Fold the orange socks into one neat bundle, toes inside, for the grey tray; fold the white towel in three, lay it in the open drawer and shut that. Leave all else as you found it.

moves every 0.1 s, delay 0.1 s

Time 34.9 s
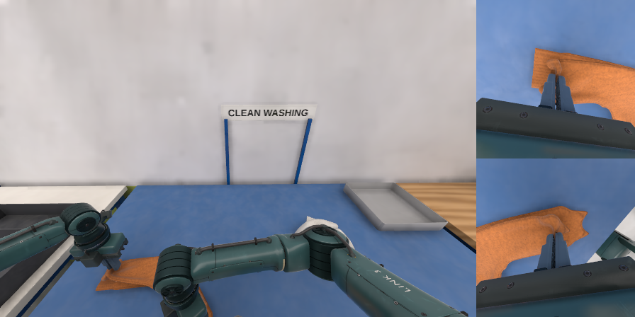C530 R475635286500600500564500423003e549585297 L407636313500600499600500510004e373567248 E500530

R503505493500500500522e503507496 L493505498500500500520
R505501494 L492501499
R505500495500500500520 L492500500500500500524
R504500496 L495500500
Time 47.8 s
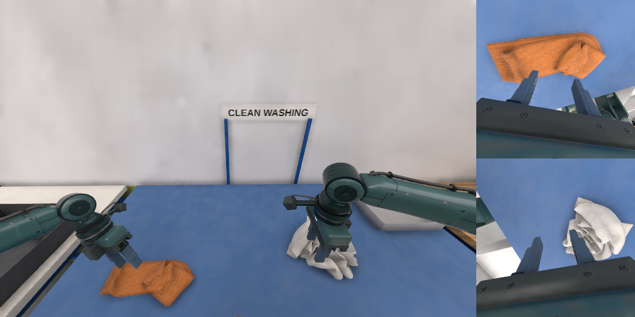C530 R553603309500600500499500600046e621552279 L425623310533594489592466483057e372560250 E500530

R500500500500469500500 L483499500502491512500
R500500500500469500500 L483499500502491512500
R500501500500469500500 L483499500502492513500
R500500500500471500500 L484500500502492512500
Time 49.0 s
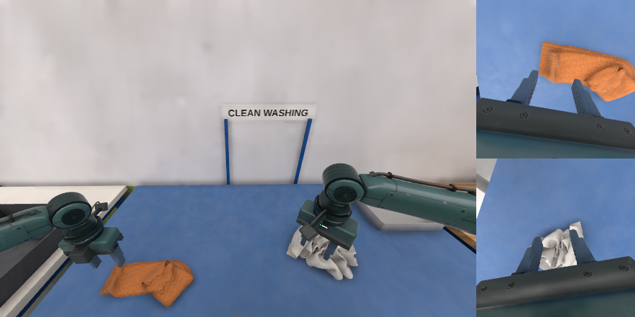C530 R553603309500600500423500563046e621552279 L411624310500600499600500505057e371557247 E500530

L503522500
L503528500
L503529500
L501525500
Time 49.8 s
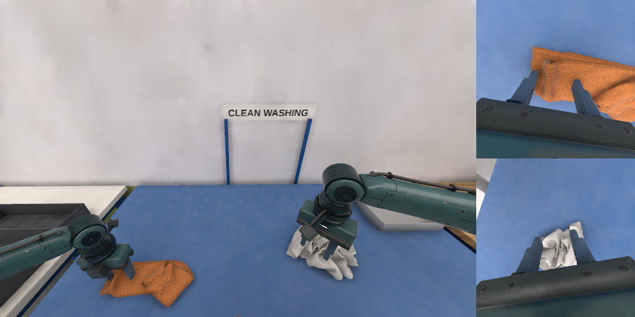C530 R553603309500600500423500564046e621552279 L413641310500600500600500505057e373563249 E500530

L500500500
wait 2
L500501500
L500503500
L500504500
L500504500
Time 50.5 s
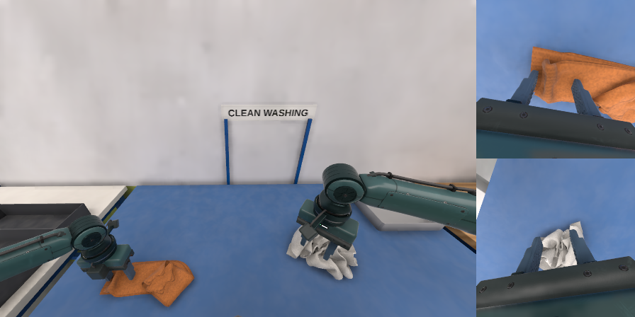C530 R553603309500600500423500564046e621552279 L413642310500600500600500505057e373564250 E500530

L500504500
L500504500
L500504500
L500504500500500501494
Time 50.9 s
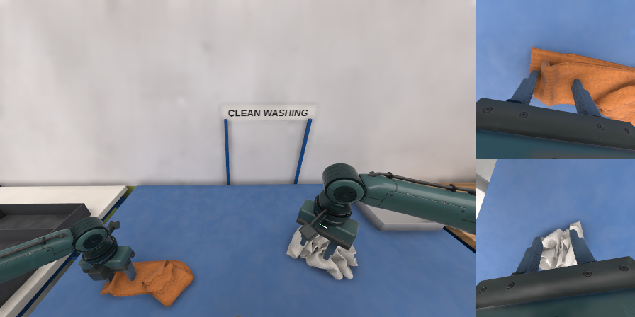C530 R553603309500600500423500564046e621552279 L413643310500600500600500505057e373564250 E500530

hold
hold
hold
L498504499500499501490
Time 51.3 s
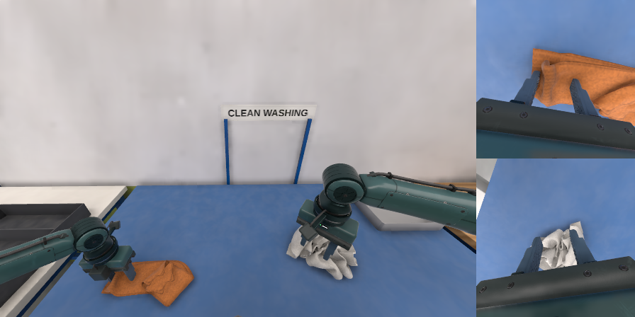C530 R553603309500600500423500564046e621552279 L413643310500600501600500505052e373565250 E500530

L498504499500499501490
L498504499
L498504499499500501500
L498504499499500501493
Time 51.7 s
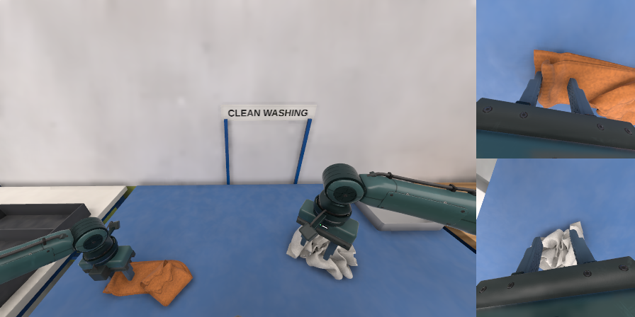C530 R553603309500600500423500564046e621552279 L413643310500600501600499505042e373564250 E500530

hold
hold
hold
L498504499499500501493
hold
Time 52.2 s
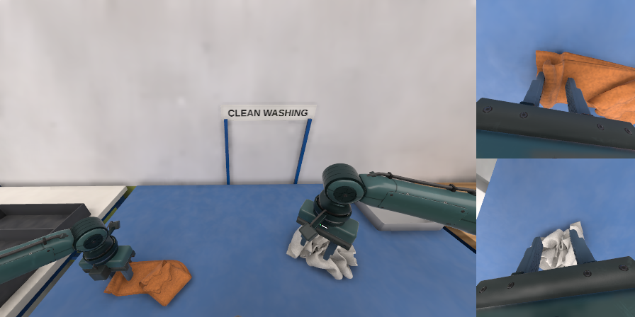C530 R553603309500600500423500564046e621552279 L413643310500600501600500505031e373565250 E500530

hold
hold
L499505499500500501493
L499504499
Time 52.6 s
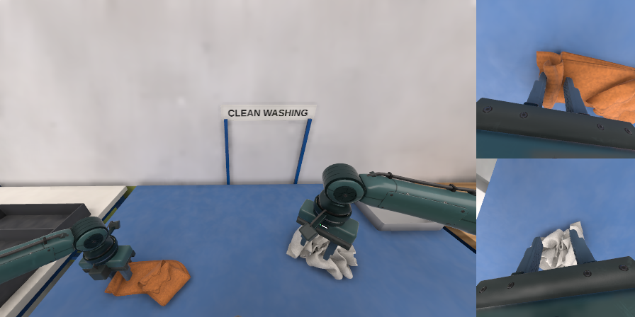C530 R553603309500600500423500564046e621552280 L413643310500600501600500505023e373565250 E500530

L498504498499500501492
hold
L498504499499500501494
hold
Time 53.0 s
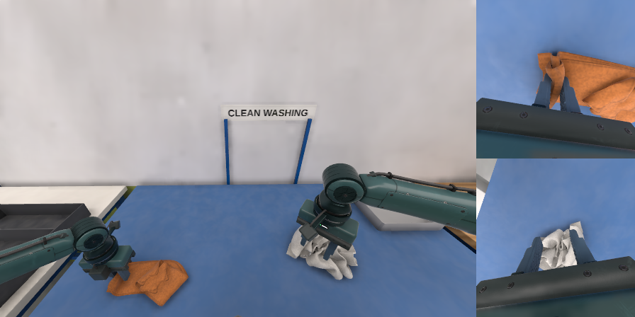C530 R553603309500600500423500564046e621552279 L413643310500600501600500505010e373565250 E500530

L499504499500500500495
L499504499500500500495
hold
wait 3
L502496499500500501500
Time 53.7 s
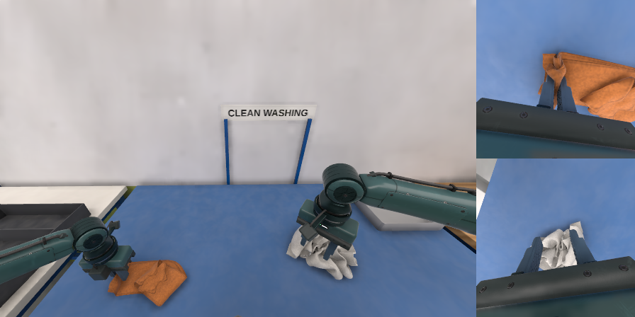C530 R553603309500600500423500564046e621552279 L413643310500600501600500505007e373564250 E500530

L505490498500502503500
L511480497500504505500
L517470496501505507500
L524469496503507509500
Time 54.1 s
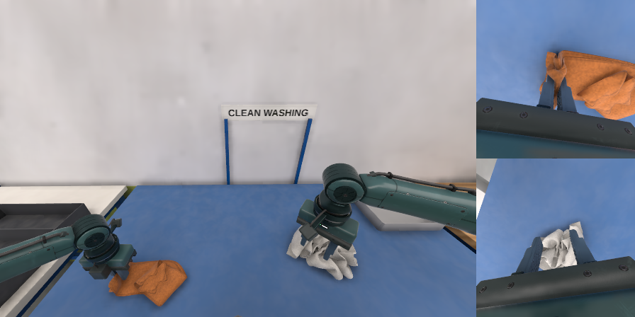C530 R553603309500600500423500564046e622552279 L416638309496600501600504502007e373564250 E500530

L528473496503509512500
L531479495503510514500
L532485495504510515500
L534494495504510517500e529523540
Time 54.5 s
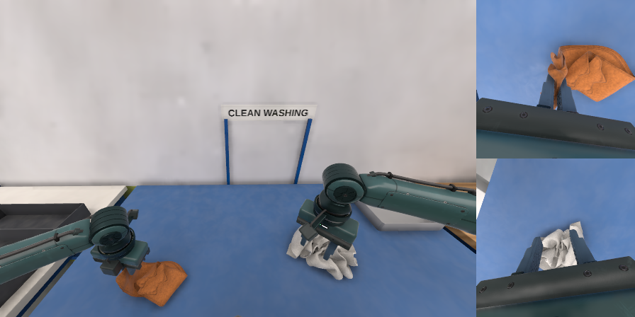C530 R553603309500600500423500564046e621552279 L430625307477597509596524488007e380571263 E500530

L535503494503510517500e537518545
L534510495502510517500e540510547
L529514495502509515500e540497546
L524518496501508513500e537494539
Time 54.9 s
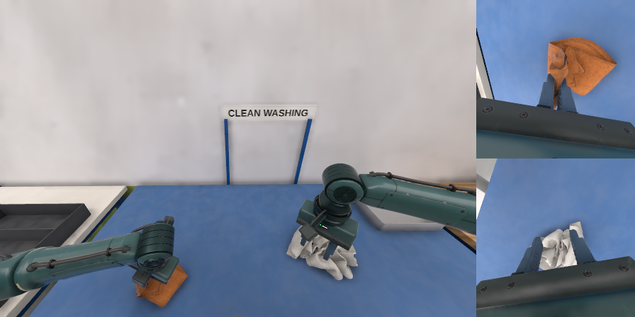C530 R553604309500600500423500564046e621552279 L443626305457589517586545477007e393576278 E500530

L519520497500506510500e535497529
L517519496500504508500e532500522
L514515496500503506523e527501516
L510507498500502503500e518499510
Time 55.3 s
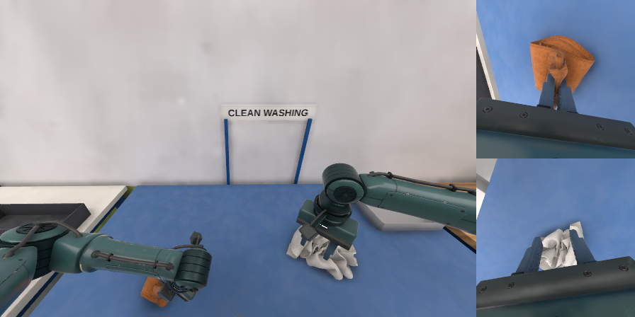C530 R553603309500600500423500564046e621552279 L453635303444579524574561470007e412575294 E500530

L506501498500501501500e509497506
L504499498e506496505
Le504495504
L501499500
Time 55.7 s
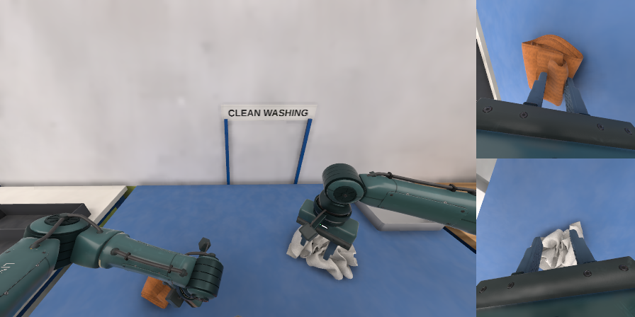C530 R553603309500600500423500564046e621552279 L456636302443578525572562469030e415573297 E500530

hold
hold
L500500500
hold
R500500500500499501500 L500498500499500499500
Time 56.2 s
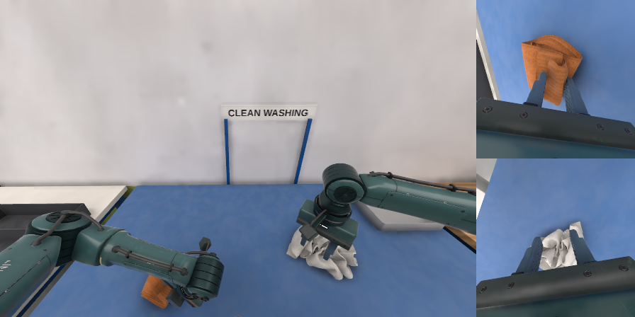C530 R553603309500600500423500564046e621552279 L456636302443578524572562469030e415573297 E500530

R500500500500496501500 L499492501498500495500e491485502
R499500500501491502540 L497483502496500489500e480468501
R498500500502485503540 L495472503492500483500e464457493
R493500500503480503540 L490466505491501479500e449460477
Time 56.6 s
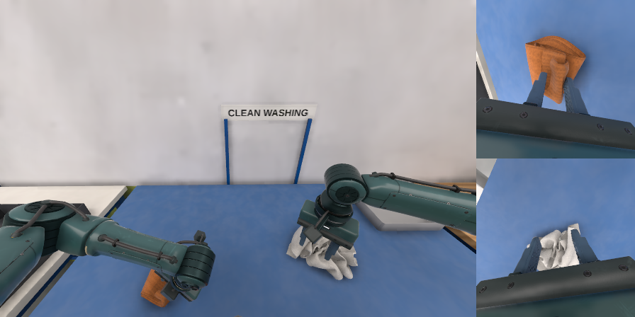C530 R552604309497600501415497552060e622552278 L455628303456588519581548465030e406561296 E500530

R481501499504476503540 L482466508493504478500e440469459
R466502499504472504540 L472469511495507478500e440477443
R454503498505470504532 L463473514497510480500
R447503499507469504500 L458475516499512482500
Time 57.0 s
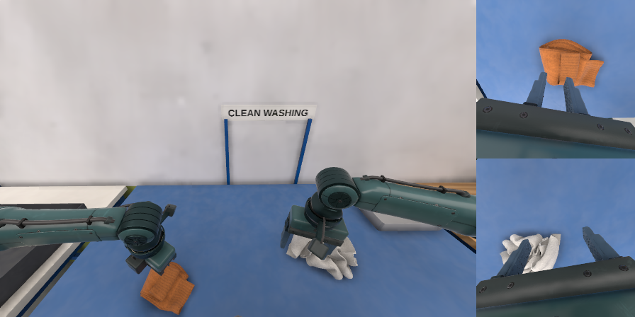C530 R539604309490599505401490513096e616554285 L443614308489598514587517453030e380549272 E500530

R445503498507469504500 L456476516500512482500
R445504498506470504500 L458477515501512483500
R444505498506471504500 L460479513502512485500
R443506498507473504500 L464482510502511488516
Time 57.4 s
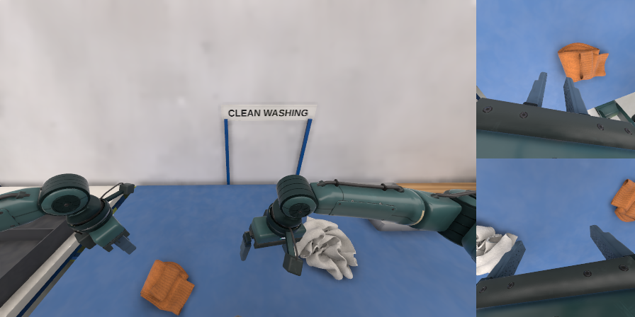C530 R514606308481598508407485466110e599558298 L424604315517598515579496438030e370546246 E500530

R442509498508476503500 L470487504503510493500
R442511497508479502500e450505518 L475491500505510496500
R442512497507480502500e449504514 L477492498506510497500
R442512497507480502500e449504510 L478493498505510498500
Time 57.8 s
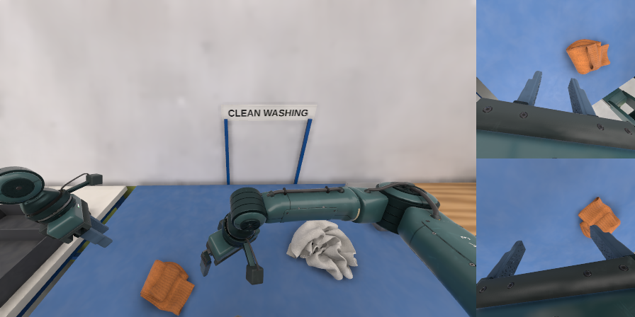C530 R488611307475596512425489434110e577561306 L412599315528595518568494427046e368545235 E500530

R441513497508480502500 L478493498505509498500
R442512498508481502500 L479493498505509498500
R444511497507482502500 L479493497505509498500
R450510497507484502500 L481494498505508498500
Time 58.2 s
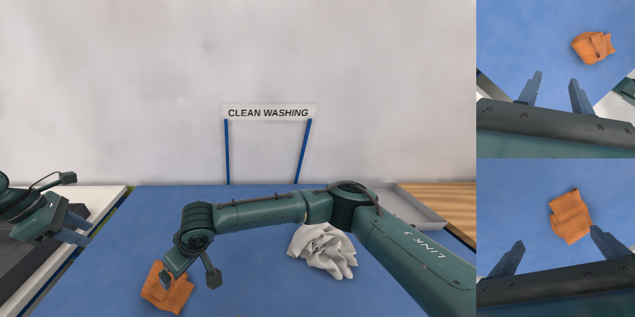C530 R465615306470594514446495416110e559562308 L403596314533592520558497418046e368544230 E500530

R465507499505488502500 L487496499504506498500
R479505500503493501500 L492497499
R492502501 L497499500501501500500
L500500500
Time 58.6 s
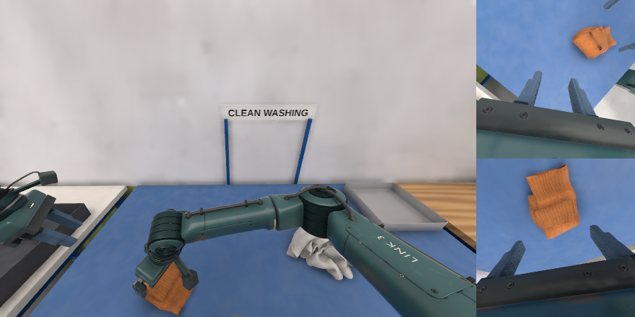C530 R451618305466593515460500408110e544563305 L398594314536591522551501414046e369544227 E500530

hold
hold
R500500501500500500500
hold
R499505500
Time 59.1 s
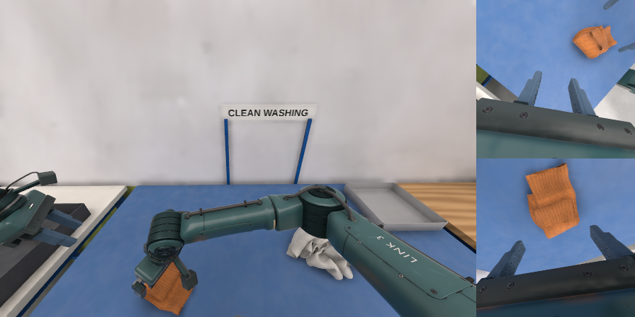C530 R451618305466593515460500408110e544563306 L398594314536591522551501414046e368544226 E500530

R499511499
R498521499
R497530498500499501500
R496533499
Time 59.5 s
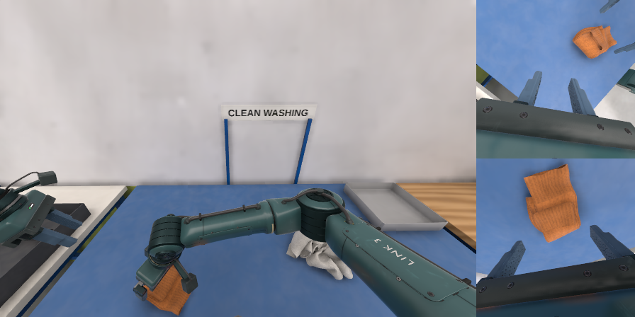C530 R451625305466593515460500408110e543567304 L398594314536591522551501414046e368544226 E500530

R497532499
R497527500
R498522501500500500460
R499514501500500500460
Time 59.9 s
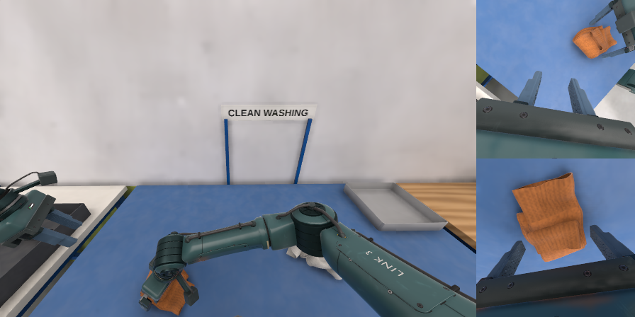C530 R449638305466593515461500408110e541574301 L398594314536591522551501414046e368544226 E500530

R499507500500500500460
R500503500500500500490
R500501500500500500490
R500499500500500500490
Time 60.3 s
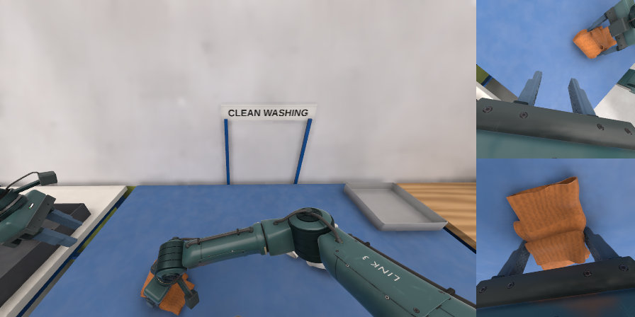C530 R449642305466593514461500408085e541575301 L398594314536591522551501414046e368544226 E500530

R500499500500500500490
R500500500500500500490
R500500500500500500490
R500500500500500500490
